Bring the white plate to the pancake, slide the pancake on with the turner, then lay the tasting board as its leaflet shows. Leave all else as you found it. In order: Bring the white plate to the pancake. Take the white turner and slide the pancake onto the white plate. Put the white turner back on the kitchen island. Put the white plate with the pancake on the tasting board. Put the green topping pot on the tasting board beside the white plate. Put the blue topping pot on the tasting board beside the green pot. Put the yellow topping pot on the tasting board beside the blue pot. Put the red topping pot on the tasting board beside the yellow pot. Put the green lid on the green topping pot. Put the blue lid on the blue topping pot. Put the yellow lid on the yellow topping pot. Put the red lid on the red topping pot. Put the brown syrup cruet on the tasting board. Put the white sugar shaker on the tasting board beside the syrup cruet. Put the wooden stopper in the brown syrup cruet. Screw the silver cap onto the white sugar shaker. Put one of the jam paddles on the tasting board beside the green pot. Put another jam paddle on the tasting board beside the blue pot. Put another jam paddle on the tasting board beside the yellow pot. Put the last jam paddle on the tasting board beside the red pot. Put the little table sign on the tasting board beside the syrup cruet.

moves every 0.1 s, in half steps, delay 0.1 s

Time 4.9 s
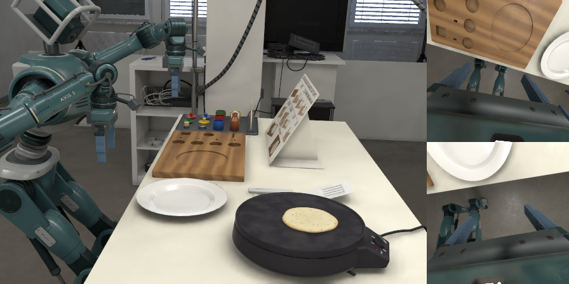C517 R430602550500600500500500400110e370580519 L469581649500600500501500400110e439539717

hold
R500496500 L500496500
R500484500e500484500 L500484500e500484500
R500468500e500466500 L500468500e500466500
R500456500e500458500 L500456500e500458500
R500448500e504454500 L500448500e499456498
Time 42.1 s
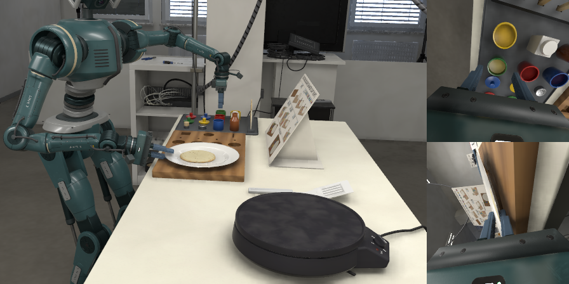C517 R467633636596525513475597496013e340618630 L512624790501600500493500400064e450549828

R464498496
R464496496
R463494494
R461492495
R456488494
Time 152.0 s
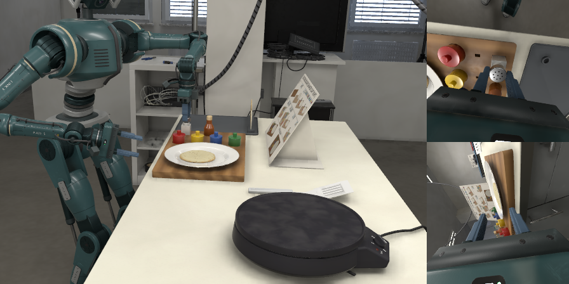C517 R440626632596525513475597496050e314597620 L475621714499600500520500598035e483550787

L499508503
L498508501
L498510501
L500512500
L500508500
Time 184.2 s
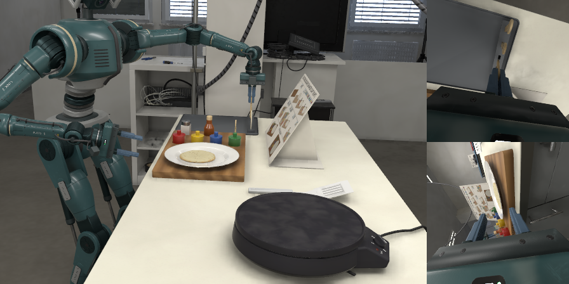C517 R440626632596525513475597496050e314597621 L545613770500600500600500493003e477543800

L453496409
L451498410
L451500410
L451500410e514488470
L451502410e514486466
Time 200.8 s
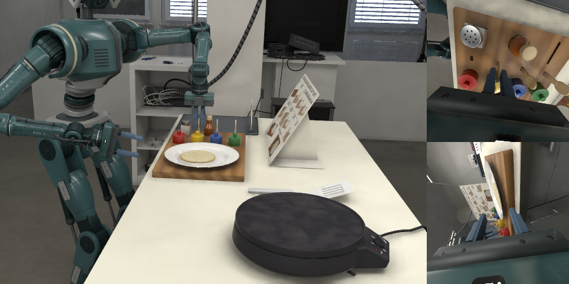C517 R440626632596525513475597496050e314596620 L488623699500600499600500492011e486540770

L500490500500500500515
L500472500
L504448505
L509430516
L523440538
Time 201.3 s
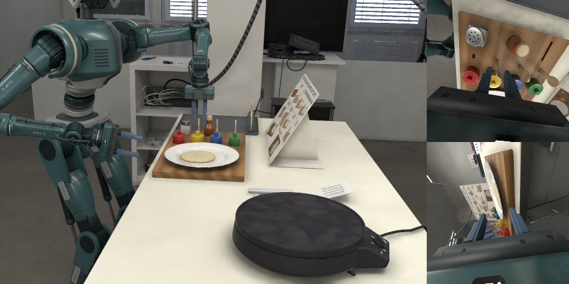C517 R440626632596525513475597496050e314596620 L489614699500600499600500492026e486537771

L541472567
L554494588
L558502591e478506572
L558502591e475502565
L556500591
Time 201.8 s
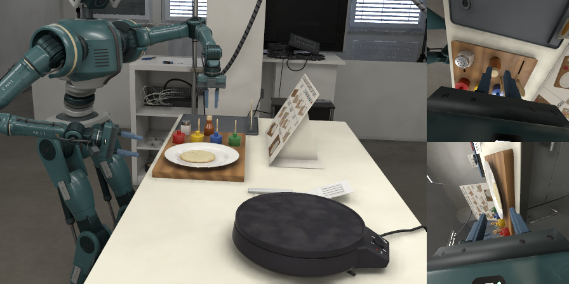C517 R440626632596525513475597496050e314596620 L502609720500600499600500492026e481535789

L555502590
L558500591
L559502593
L557502589
L555502590
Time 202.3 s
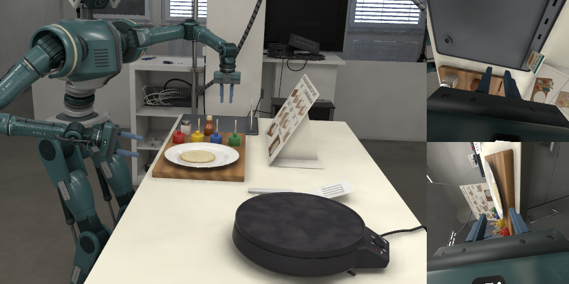C517 R440626632596525513475597496050e314596620 L518609745500600499600500492026e474539804

L555500590e488502518
L558500591
L558500591
L558502591
L558502591
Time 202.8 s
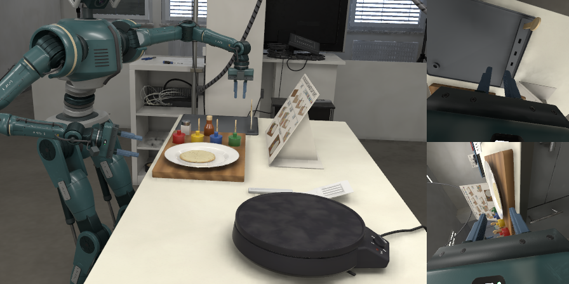C517 R440626632596525513475597496050e314596620 L534609771500600499600500492026e470541810

L554500588
L551500580
L542504563502500499500
L527508539
L512508519
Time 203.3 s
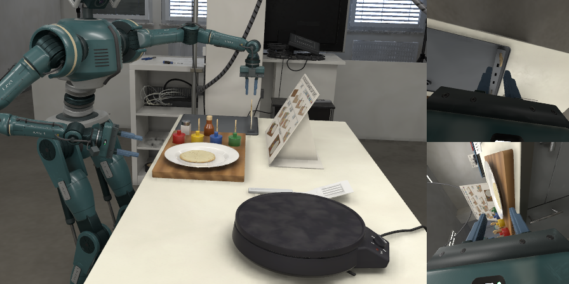C517 R440626632596525513475597496050e314596620 L547610792500600499600500492026e473543806

L505504507
hold
hold
L500500500
hold
hold
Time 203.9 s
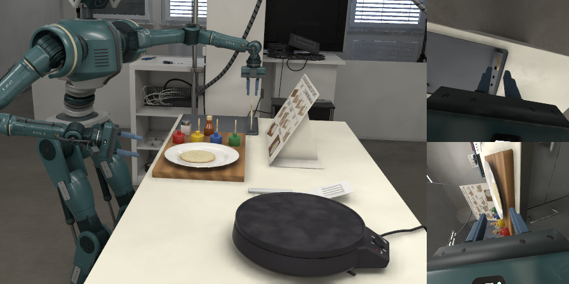C517 R440626632596525513475597496050e314596620 L548611793500600499600499492026e474544805

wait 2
L502516499501500502500
L503532501501498502500
L503542501
L500546500
L500538500
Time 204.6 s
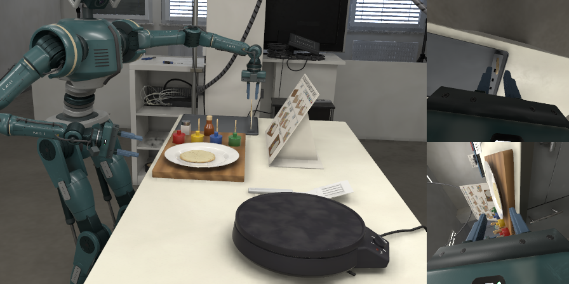C517 R440626632596525513475597496050e314596620 L549616793500600500600500493026e475547803

L500526500
L500514500
hold
hold
L500498500500500500474
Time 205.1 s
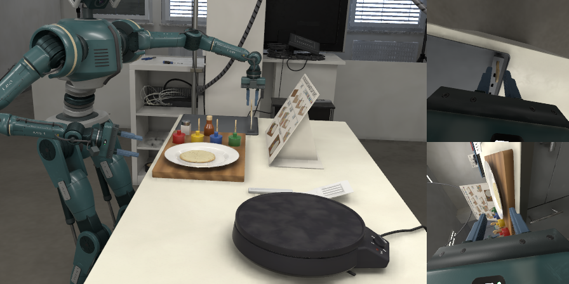C517 R440626632596525513475597496050e314596620 L548623793500600500600500493026e476549802

hold
hold
hold
hold
hold
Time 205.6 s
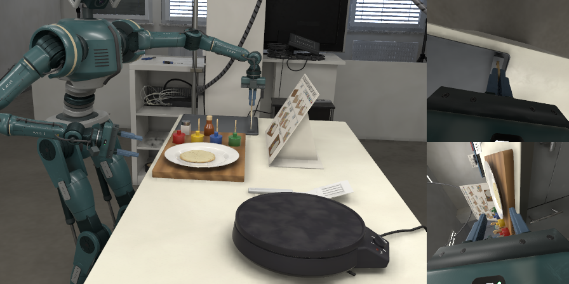C517 R440626632596525513475597496050e314596620 L548623793500600500600500493004e476549802

L500498500
L500482500
L500464500
L500442500e496472506
L499426498e494464507
L496410495
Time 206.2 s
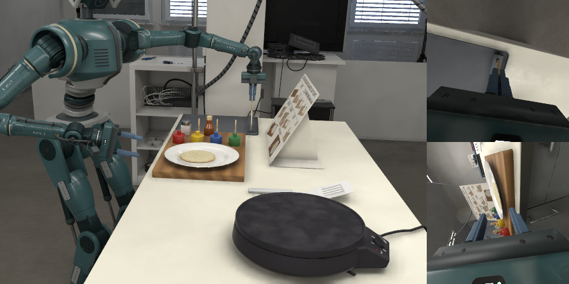C517 R440626632596525513475597496050e314596620 L548615793500600500600500493003e475546804

L488410488
L466440460
L443476431
L434496419
L431500418
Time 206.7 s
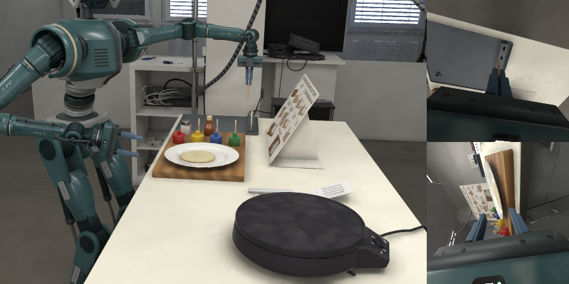C517 R440626632596525513475597496050e314596620 L541597785500600500600500493003e470538810

L431502418e487496514
L431502418e490492508
L430500417e496490502
L430500417
L433500418
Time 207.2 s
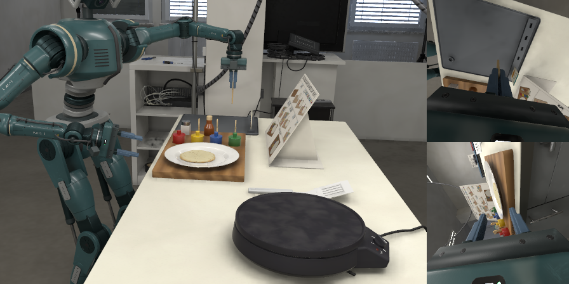C517 R440626632596525513475597496050e314596620 L522597762500600500600500493003e466537814

L430502417
L431500418
L431500418
L434500419e524478459
L430500417
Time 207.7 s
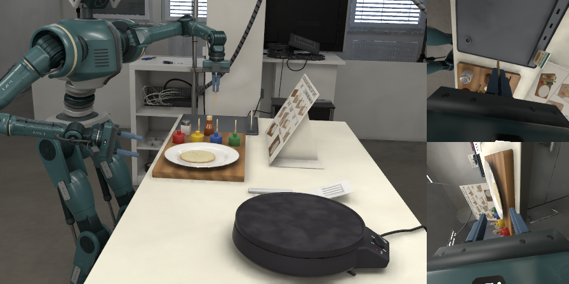C517 R440626632596525513475597496050e314596620 L503597740500600500600500493003e471535808

L430500417
L431500418
L431500418
L431500418e526476422
L434506419
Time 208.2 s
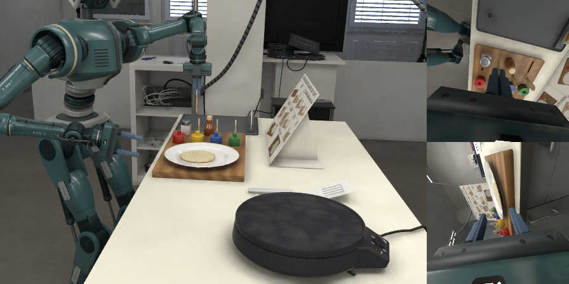C517 R440626632596525513475597496050e314597621 L485597719499600500600501493003e479529791

L440516430
L462546457
L487570484
L499564498
L503542501
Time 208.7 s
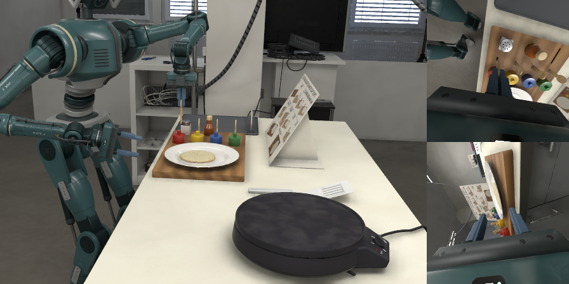C517 R440626632596525513475597496050e314597621 L470606702499600500600501493003e484530774

L501520502499500498500
hold
hold
hold
hold
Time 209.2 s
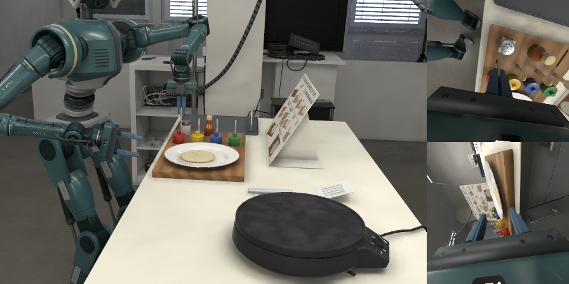C517 R440626632596525513475597496050e314596620 L471612702500600500600500493003e485533773

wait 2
L500508494
L499516487e502500480
L497520488
L499516492
L500514496
L499512498
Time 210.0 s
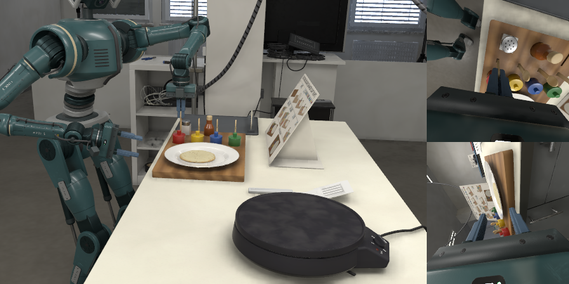C517 R440626632596525513475597496050e314596620 L470616700500600500600500493003e485534769

L500508500
L500502500
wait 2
L500502500
L500506500
L500508500
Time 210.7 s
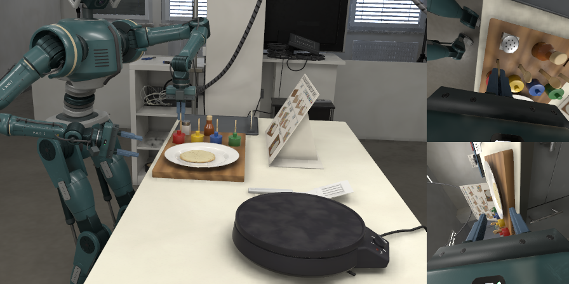C517 R440626632596525513475597496050e314596620 L470617700500600500600500493003e486535769

L500510500
L500510500
L500510500
L500510500
L500508500
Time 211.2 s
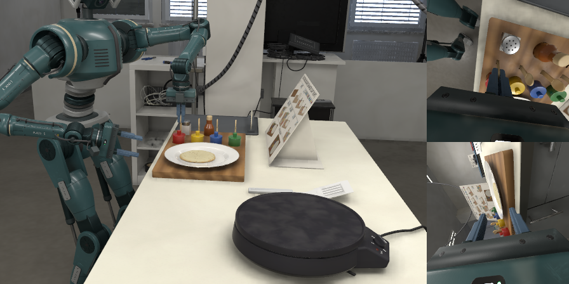C517 R440626632596525513475597496050e314596620 L470620700500600500600500493003e486536768

L500508500
L500510500
L500508500
hold
hold
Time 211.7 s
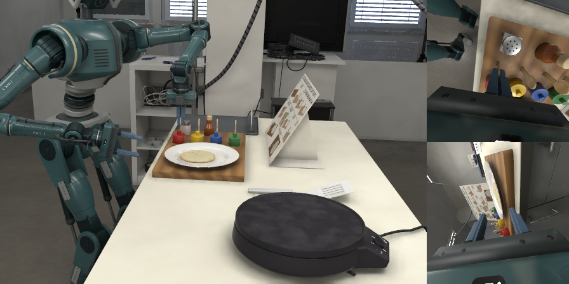C517 R440626632596525513475597496050e314596620 L470622700500600500600500493003e486538768

L500502500500502500510
L500502500500502500508
hold
hold
L500492500500500500515
L500476500
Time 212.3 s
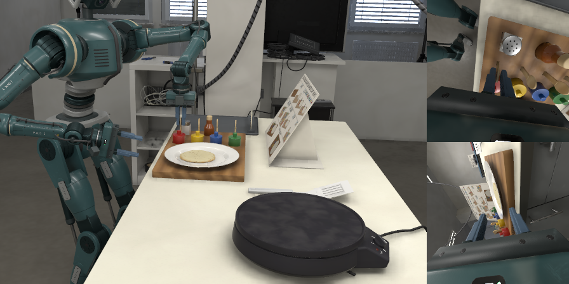C517 R440626632596525513475597496050e314596620 L470623700500600500600500492011e486538768

L503454503
L506434504
L527442517
L559472536
L579494549
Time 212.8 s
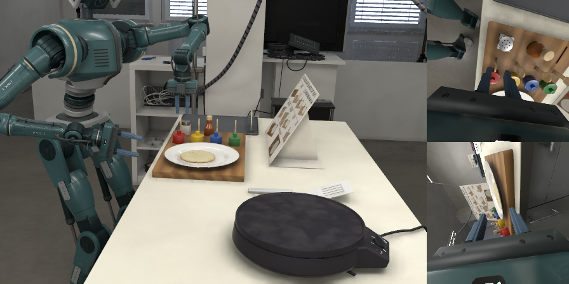C517 R440626632596525513475597496050e314596620 L472611701500600500600500492026e485532773

L583500554e488504553
L583502552502500499497e488504549
L583500552501500497497e488508544
L583500552e490510537
L583500554500500500500e491506525
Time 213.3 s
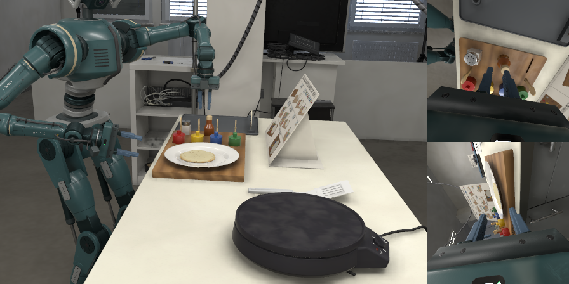C517 R440626632596525513475597496050e314596620 L496609716500600500600500492023e481534787

L583502552
L585500551
L583500552
L581500553
L585500553
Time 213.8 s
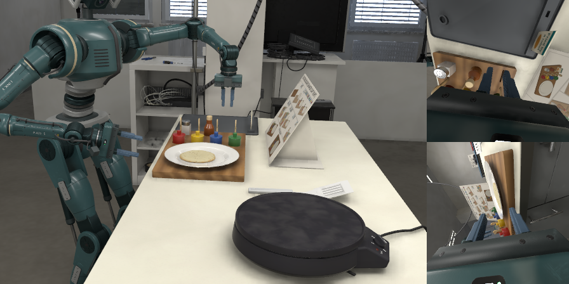C517 R440626632596525513475597496050e314597620 L517609729500600500600500492023e480537793

L585500551
L577502548
L569504545
L550512531
L524522511
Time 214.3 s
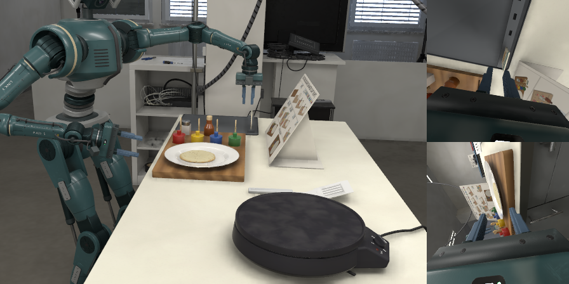C517 R440626632596525513475597496050e314597621 L541610744500600500600500492023e482541789

L507522501
hold
hold
hold
hold
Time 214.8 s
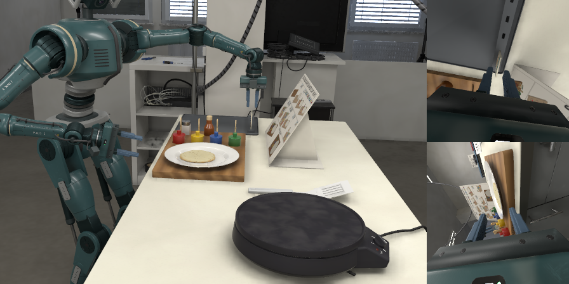C517 R440626632596525513475597496050e314597621 L544614746500600500600500492023e483543787

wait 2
L500516500501498502500
L500532500
L499544498
L499546498
L500538500
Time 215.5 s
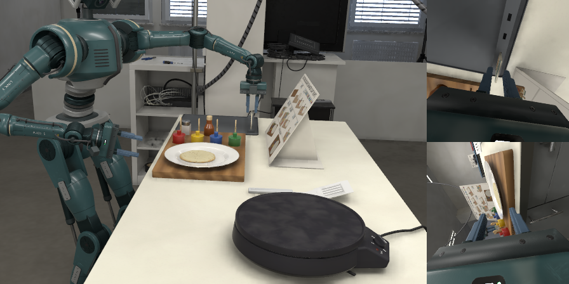C517 R440626632596525513475597496050e314597621 L544620746499600500600501493023e483546786

L500526500
hold
L500504500
hold
L500500500500500500477
hold
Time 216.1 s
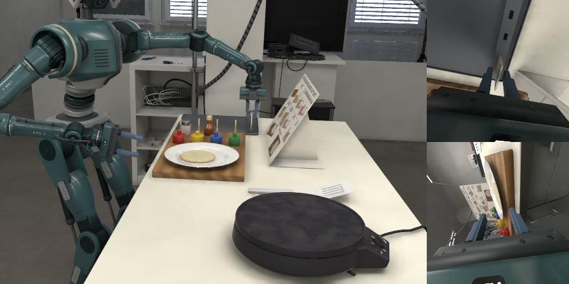C517 R440626632596525513475597496050e314597621 L544626746500600500600500493023e484549785

hold
hold
hold
hold
L500490500e498490501
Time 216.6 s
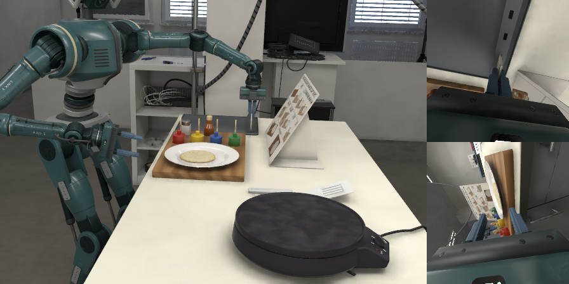C517 R440626632596525513475597496050e314597621 L544626746500600500600500493003e484548785

L500474500e497480503
L497458493
L489446483
L477452460
L459474435
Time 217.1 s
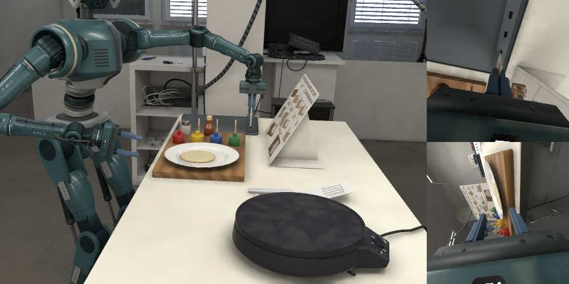C517 R440626632596525513475597496050e314596620 L543617744500600500600500493003e483543786

L448492418
L446498412
L447500416
L452500422e507488465
L464502439
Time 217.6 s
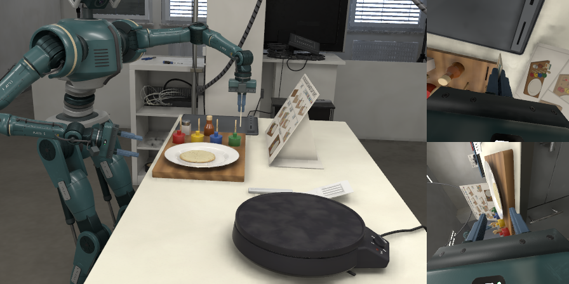C517 R440626632596525513475597496050e314596620 L530614723500600500600500493003e485540780

L477508460
L488510481
L495506493
hold
hold
